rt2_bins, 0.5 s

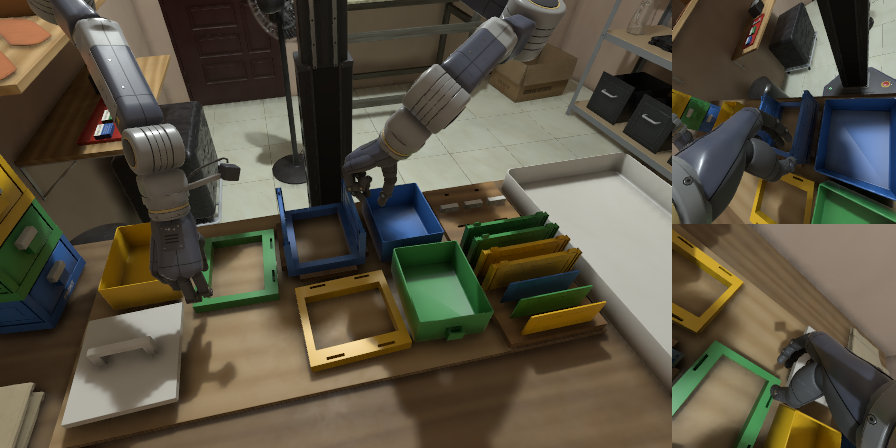R 546 -331 107, -20 0 -98, 98 -1 -20, 34, tips 15 22 125, 24 71 125, 6 71 126, -10 40 66, -21 39 59. L 476 -7 179, 10 4 -99, 74 67 10, 23, tips 15 -28 124, 24 -65 126, 6 -66 125, -10 -41 66, -21 -39 59. Base. Camera 980 -164 627, -70 12 -70, 19 98 -2

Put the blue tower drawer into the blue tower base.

0 128 128 128 128 128 128 164 128 128 128 128 128 128 128 128 128 128 128 128 128 128 128 79 162 123 142 114 55 194 128 128 128 128 128 128 128 128 128 128 128 128 128 128 128 128 128 128
